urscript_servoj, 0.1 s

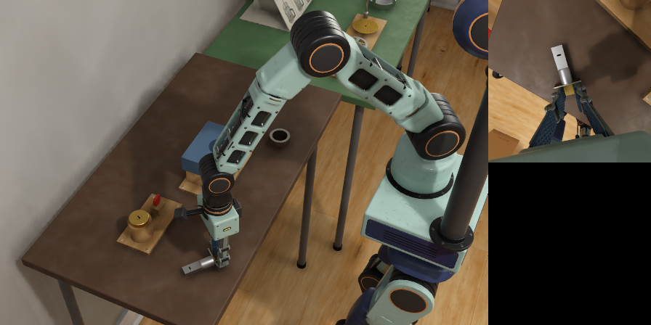R joints -39 41 1 110 -2 28 -12, 386 292 25, 1 0 -100, 80 -60 1, 21. Torso joints 435. Base. Camera -105 1085 1299, 33 -61 -72, -88 -47 0
servoj([-0.6787, 0.7229, 0.0148, 1.9241, -0.0349, 0.4928, -0.2109])
rq_move(216)
set_torso([0.435])
set_base([0.000, 0.000, 0.0000])

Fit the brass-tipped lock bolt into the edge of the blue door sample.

servoj([-0.6746, 0.6748, 0.0110, 1.9437, -0.0272, 0.5202, -0.1987])
rq_move(236)
